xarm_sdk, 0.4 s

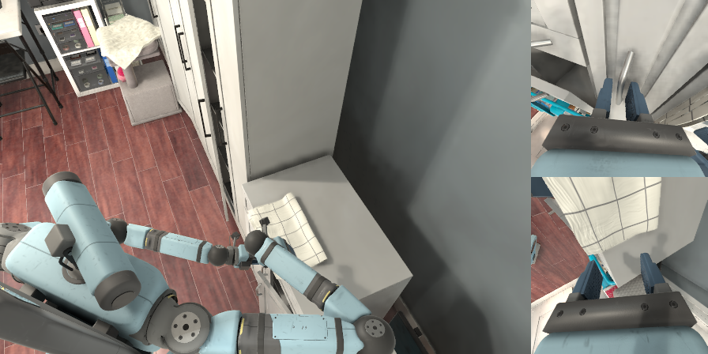R 408 -380 989, 32 -36 -88, 59 -65 48, 61. L 472 -276 789, 48 -81 -34, 17 -30 94, 24. Camera -128 -565 2162, 55 25 -79, 40 -92 -1
right.set_servo_cartesian([407.9, -379.8, 988.6, 151.6, 0.2, 42.0])
right.set_gripper_position(547)
left.set_servo_cartesian([471.9, -275.6, 789.1, 110.1, -0.2, 30.5])
left.set_gripper_position(213)

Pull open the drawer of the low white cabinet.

right.set_servo_cartesian([407.8, -379.9, 988.6, 151.5, 0.3, 42.1])
left.set_servo_cartesian([472.0, -275.7, 788.9, 110.1, -0.2, 30.6])
left.set_gripper_position(77)
